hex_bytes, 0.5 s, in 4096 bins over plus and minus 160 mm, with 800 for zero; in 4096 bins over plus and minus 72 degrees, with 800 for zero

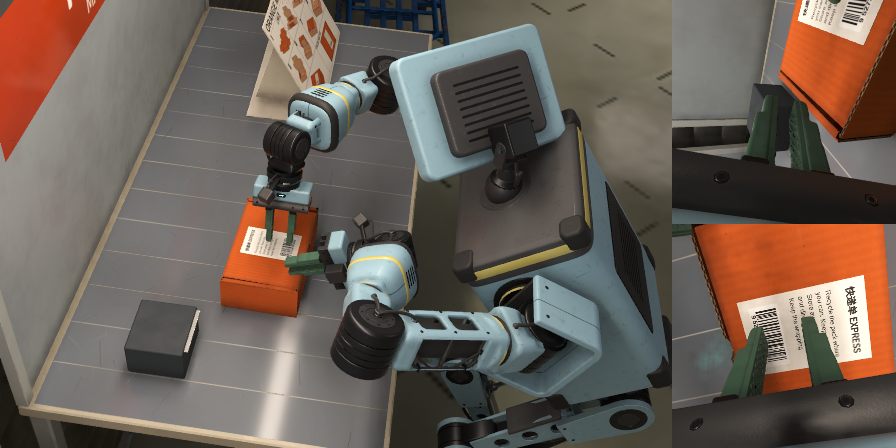R -40 1303 1272, -4 97 -25, -99 -1 16, 30. L -9 1280 1171, -91 38 15, 37 93 -5, 12. Base. Camera 2213, 4 70 71, 100 -6 0

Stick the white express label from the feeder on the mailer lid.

60B7DF68E8008008005BE68F6C38C080080080086F800800800
